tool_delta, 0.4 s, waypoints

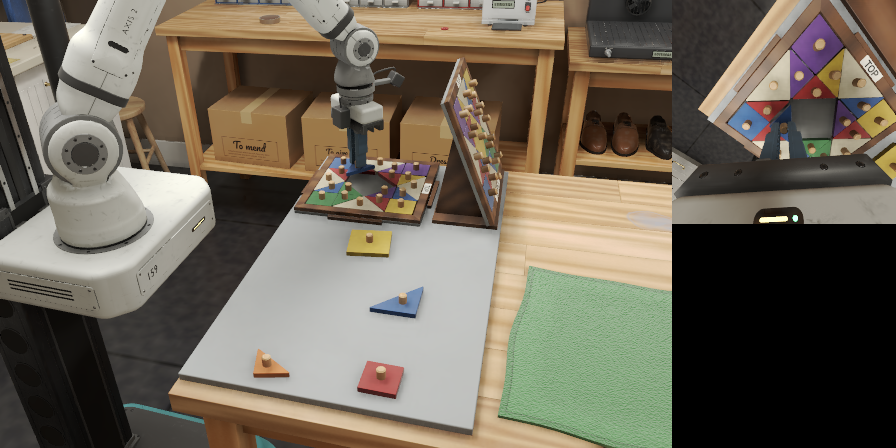R 18 544 1138, 0 100 0, 53 0 -85, 11. Base. Camera 1504, -2 52 85, 100 5 0

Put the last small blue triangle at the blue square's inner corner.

R499500503500500500489 B500500500
